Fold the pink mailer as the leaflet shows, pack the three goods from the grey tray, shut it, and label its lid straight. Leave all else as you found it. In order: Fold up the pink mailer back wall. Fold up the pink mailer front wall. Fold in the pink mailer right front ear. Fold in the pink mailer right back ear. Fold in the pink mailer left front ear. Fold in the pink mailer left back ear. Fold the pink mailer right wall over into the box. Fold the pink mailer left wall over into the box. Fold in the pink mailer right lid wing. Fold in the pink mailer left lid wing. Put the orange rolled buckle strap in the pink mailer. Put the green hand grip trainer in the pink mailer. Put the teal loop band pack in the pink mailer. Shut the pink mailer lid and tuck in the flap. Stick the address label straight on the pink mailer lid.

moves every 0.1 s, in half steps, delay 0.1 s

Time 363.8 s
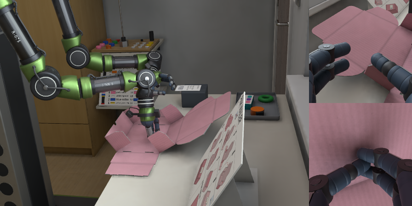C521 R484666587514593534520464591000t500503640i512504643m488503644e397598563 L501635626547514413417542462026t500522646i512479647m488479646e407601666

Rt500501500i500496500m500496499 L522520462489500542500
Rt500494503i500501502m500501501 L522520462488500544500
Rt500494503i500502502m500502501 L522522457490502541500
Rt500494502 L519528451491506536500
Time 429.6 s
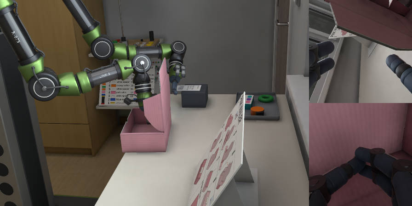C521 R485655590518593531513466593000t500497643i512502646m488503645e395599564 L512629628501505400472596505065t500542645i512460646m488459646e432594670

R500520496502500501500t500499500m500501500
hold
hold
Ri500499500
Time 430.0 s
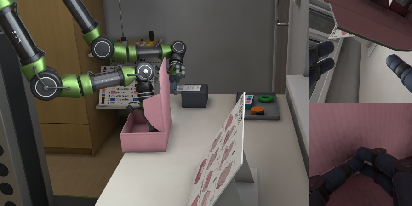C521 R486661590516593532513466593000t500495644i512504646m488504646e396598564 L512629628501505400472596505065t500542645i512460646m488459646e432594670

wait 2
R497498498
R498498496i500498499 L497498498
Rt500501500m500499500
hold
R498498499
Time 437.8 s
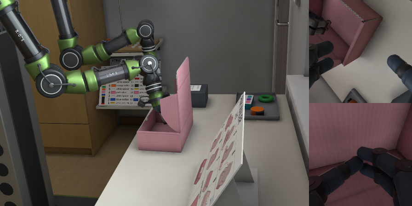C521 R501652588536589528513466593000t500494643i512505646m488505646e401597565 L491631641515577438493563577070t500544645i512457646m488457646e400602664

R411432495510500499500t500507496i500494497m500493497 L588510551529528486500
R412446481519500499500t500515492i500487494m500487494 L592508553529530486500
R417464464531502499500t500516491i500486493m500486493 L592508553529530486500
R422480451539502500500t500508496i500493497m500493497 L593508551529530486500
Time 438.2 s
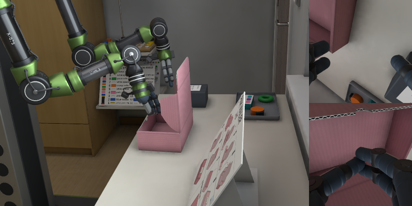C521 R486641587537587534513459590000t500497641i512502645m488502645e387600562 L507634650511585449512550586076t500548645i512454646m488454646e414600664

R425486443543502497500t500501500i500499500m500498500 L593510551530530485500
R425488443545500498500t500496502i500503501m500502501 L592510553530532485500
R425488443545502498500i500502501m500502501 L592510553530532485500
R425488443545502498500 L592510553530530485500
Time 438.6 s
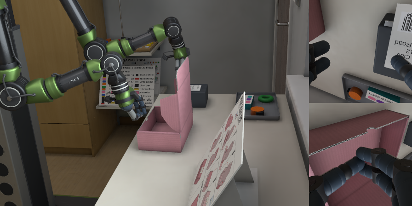C521 R472638578538574555513437576000t500496642i512504646m488504646e370602556 L524636660510592462532533589077t500548645i512454646m488454646e427596664

R424488444543502497500 L592510553528530484500
R425490445544502495500 L592510553528530484500
R425490445544502495500 L592510553528530484500
R434490450540502498500i500499500 L583510548527528485500
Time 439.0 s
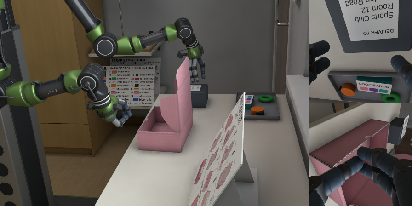C521 R459636568541556572513418556000t500495643i512504646m488504646e357601559 L541638670512596476551514585077t500548645i512454646m488454646e438592665

R445492459532500497500t500500501 L568508539521522487500
R462494474522500499500m500499500 L543504525514516492500
L521502512507508495500
hold
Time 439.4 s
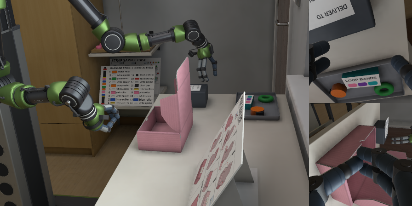C521 R450634562542541581512409540000t500495643i512504647m488504646e354600566 L553639676515598486563501578077t500548645i512454646m488454646e446587666

hold
Rt500501500i500499499
Ri500498499
B500503497
B502511486
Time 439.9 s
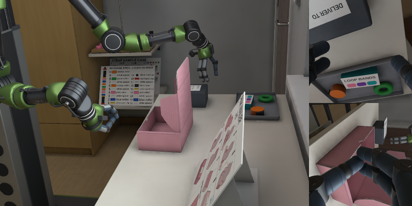C521 R450634562542540582512409539000t500495644i512504646m488504646e354600566 L553640677516598487563500578077t500548645i512454646m488454646e446587666

L499498502 B504523471
B507535457
Rt500501500 B509545445
B511552435
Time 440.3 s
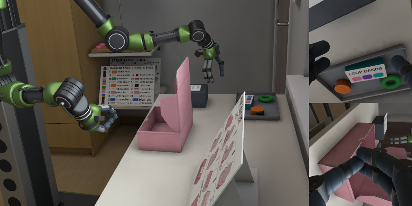C521 R449634562548540578514409538000t500495644i512504646m488504646e354600575 L560639669515598486569500573077t500548645i512454646m488454646e454586668

B512557429
R498500499m500499499 B513559427
Rt500501500 B513558427
Ri500497499 B512554431
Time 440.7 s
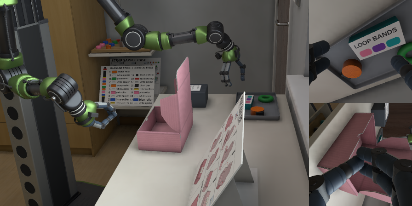C521 R448634569564540565523409534000t500496644i512504646m488504646e359600605 L581639648511598483584500555077t500548645i512454646m488454646e479586670

B510549438
B508541449
B506531461
B504519476
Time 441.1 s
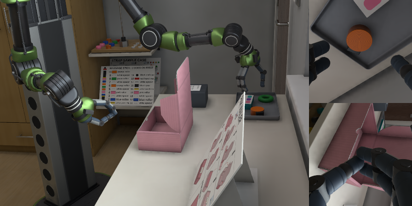C521 R448634573574541554528409530000t500496644i512504646m488505646e364600620 L592640630508598481591500541077t500548645i512454646m488454646e492586668

R495500497501500498500 B501507490
hold
hold
R497498501
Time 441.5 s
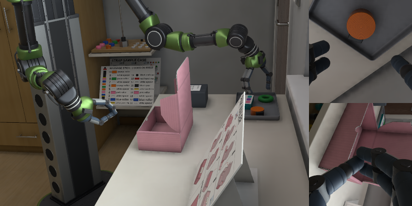C521 R448634573576540551529409528000t500496644i512504646m488505646e366600624 L594640624507598481593500537077t500548645i512454646m488454646e496587667

hold
hold
hold
Rt500502500
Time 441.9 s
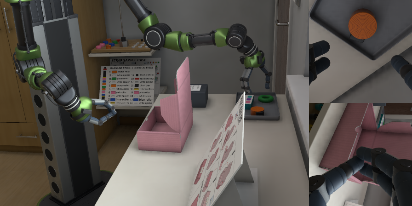C521 R448634573576540551529409528000t500496644i512504646m488505646e366600624 L594640624507598481593500537077t500548645i512454646m488454646e496587667

hold
hold
Ri500497499
hold
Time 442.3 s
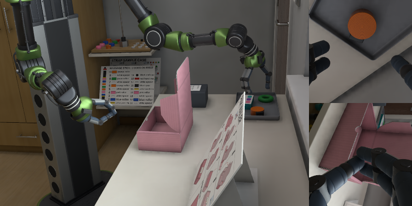C521 R447634573576540551529409528000t500496644i512504647m488505646e366600624 L594640624508598481593500537077t500548645i512454646m488454646e496587667

Rt500501499
Ri500497499 L499518502
L498550503500498500500
Rt500501500 L499568506
L499564506
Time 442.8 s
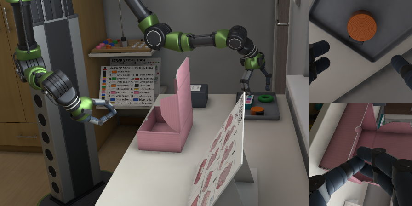C521 R447634573576540551529409528000t500496644i512504647m488505646e366600624 L594645624507598481593500537077t500548645i512454646m488454646e496586667

L500542504
hold
L497504501
hold
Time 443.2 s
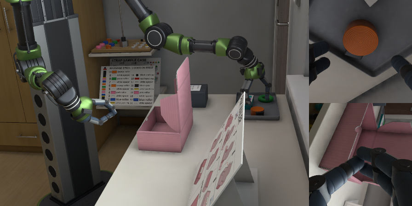C521 R448634573576540551529409528000t500496644i512504647m488505646e366600624 L594652625508598481593500538077t500548645i512454646m488454646e496586667

hold
hold
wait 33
L500512500506512501500t500495500i500505500m500505500
L502526501514526504500t500494500
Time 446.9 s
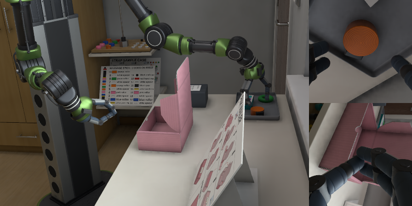C521 R448634573576540551529409528000t500496644i512504647m488505646e366600624 L594653625507598482593500536076t500547645i512455646m488454646e497586667

L503536499520536505500i500505500m500505500
L503538499520538505500t500495500i500505500m500505500
L501542498514526504500t500495500i500505500m500505500
L497546501t500495500i500505500m500505500
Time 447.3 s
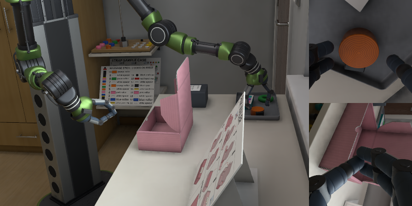C521 R448634573576540551529409528000t500496644i512504647m488505646e366600624 L594660625501600492599500516062t500540645i512461646m488460646e502582664

L497534501t500495500i500505500m500505500
L497518501t500495500i500505500m500505500
L500504500t500495500i500505500m500505500
Lt500495500i500505500m500505500
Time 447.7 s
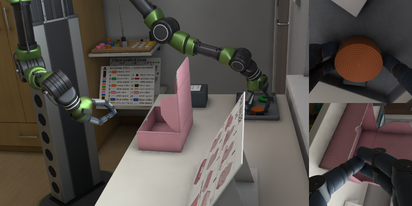C521 R448634573576540551529409528000t500496644i512504647m488505646e366600624 L594665625501600493599500515052t500535645i512466646m488466646e504580663

Lt500500501i500505500m500505500
Lt500497500i500502500m500502500
Lt500492498i500505499m500505499
L497498501t500487497i500507499m500507499
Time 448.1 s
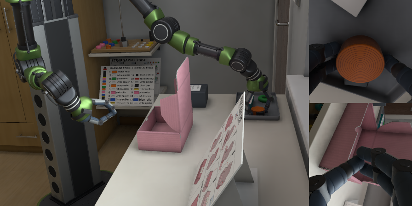C521 R447634573576540551529409528000t500496644i512504647m488505646e366600624 L594665625501600493599500515050t500534645i512467647m488467647e504580663

L497484501
L497466501i500509499m500509499
L499438502
L497422501i500510498m500510498
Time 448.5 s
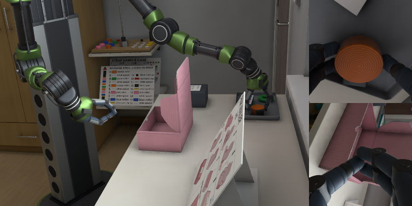C521 R448634573576540551529409528000t500496644i512504647m488505646e366600624 L594662625501600493599500515048t500533645i512467647m488467647e503581663

L497438501
L497468501
hold
hold
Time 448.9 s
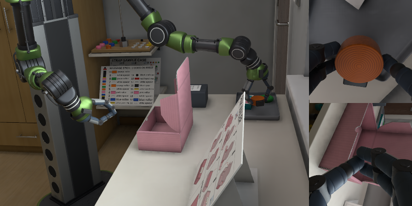C521 R447634573576540551529409528000t500496644i512504647m488505646e366600624 L594653625501600493599500515048t500533645i512468647m488467647e500583665

hold
hold
L499496502
hold
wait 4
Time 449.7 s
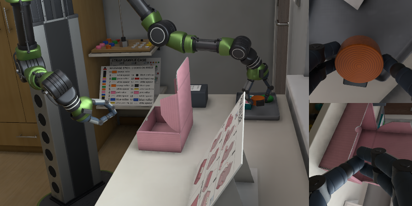C521 R448634573576540551529409528000t500496644i512504647m488505646e366600624 L594652625501600493599500515048t500533645i512468647m488467647e500583665

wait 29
L492496502
L455492513500494500500
L412488525500488500500
L376486535500484500500
L368482537501482498500
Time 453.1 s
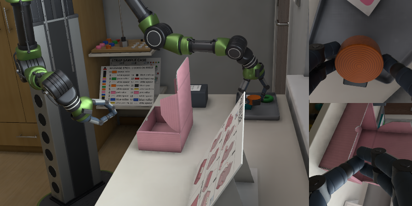C521 R448634573576540551529409528000t500496644i512504647m488505646e366600624 L588652627501600493598500518048t500533645i512468647m488467647e493588667

L366482536502482501500
L367484534502482501500
L367484534502482501500
L366484531502480501500
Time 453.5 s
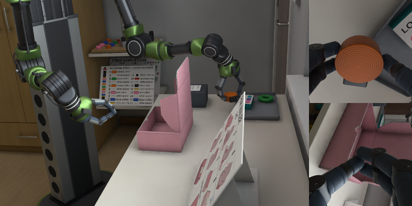C521 R447634573576540551529409528000t500496644i512504647m488505646e366600624 L562648634503600494595499530048t500533645i512468647m488467647e468600679

L366484520502480501500
L364484504502480501500
L364486491502482501500
L364486484502482501500
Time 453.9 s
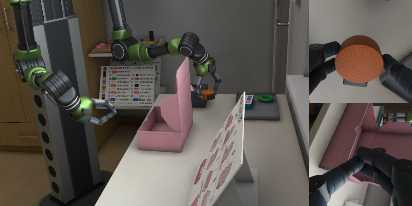C521 R447634573576540551529409528000t500496644i512504647m488505646e366600624 L541646637504600495592498540048t500533645i512468647m488467647e455602686

L363486481500482500500
L363486481500484500500
L363486481498484499500
L369488475497486501500
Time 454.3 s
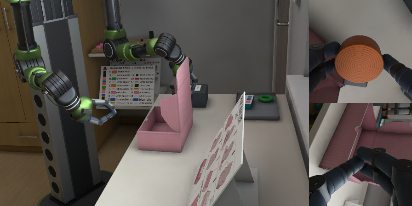C521 R447634573576540551529409528000t500496644i512504647m488505646e366600624 L514643634506600496586497550048t500533645i512468647m488467647e445602697

L390492455496488500500
L415498428495492501500
L440504401491496499500
L459508384488500500500
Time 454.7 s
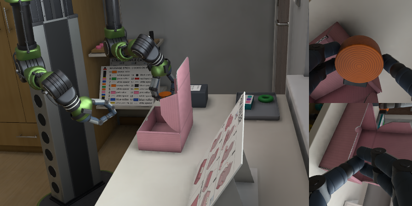C521 R447634573576540551529409528000t500496644i512504647m488505646e366600624 L495642625507600494583498556048t500533645i512468647m488467647e447602696

L474508381488500500500
L491508388
L529506410498494503500
L567506437506490506500
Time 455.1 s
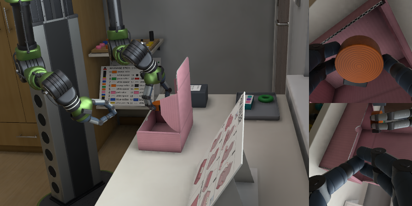C521 R447634573576540551529409528000t500496644i512504647m488505646e366600624 L491644604507599488582501557048t500533645i512468647m488467647e452602681

L585504464509486505500
L577502482509488505500
L548500493
hold
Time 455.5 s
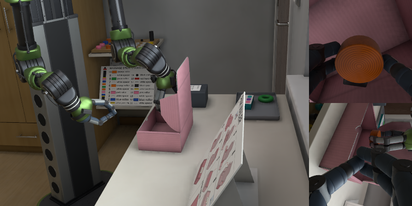C521 R448634573576540551529409528000t500496644i512504647m488505646e366600624 L505645597504600494578500563048t500533645i512468647m488467647e458599669

L503498502
hold
hold
hold
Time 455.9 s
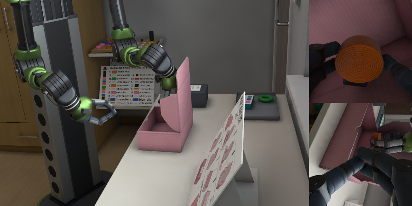C521 R447634573576540551529409528000t500496644i512504647m488505646e366600624 L506645597504600494578500563048t500533645i512468647m488467647e458599669

hold
hold
hold
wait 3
L499532502
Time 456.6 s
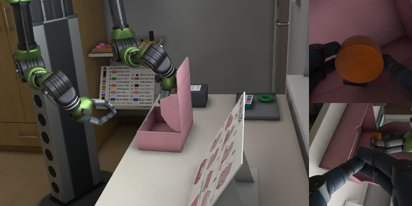C521 R447634573576540551529409528000t500496644i512504647m488505646e366600624 L506645597505600494578500563048t500533645i512468647m488467647e458599669

L499564502
L497582501502500501500
L499576502
L499564502
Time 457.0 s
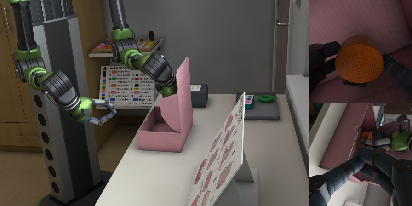C521 R447634573576540551529409528000t500496644i512504647m488505646e366600624 L506655597504600495578500563048t500533645i512468647m488467647e458599669

L499550502
L499534502
L499520502
L499510502
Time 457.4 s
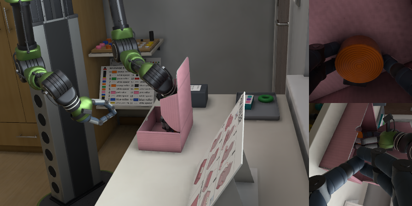C521 R447634573576540551529409528000t500496644i512504647m488505646e366600624 L506664597504600495578500563048t500533645i512468647m488467647e458599669

hold
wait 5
Lt500493499i500507499m500507499
Lt500497500i500502500m500502500
Lt500501500i500499500m500499500
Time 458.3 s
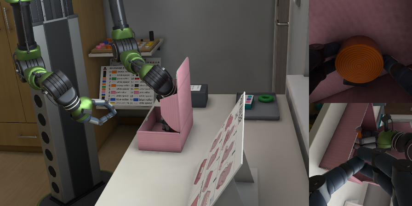C521 R447634573576540551529409528000t500496644i512504647m488505646e366600624 L506665597504600495578500563048t500533645i512468647m488467647e458599668

Lt500502500i500498500m500498500
Lt500503500i500497500m500497500
Lt500504500i500496500m500496500
Lt500506500i500493500m500494500
Li500493500
Li500493500m500497500
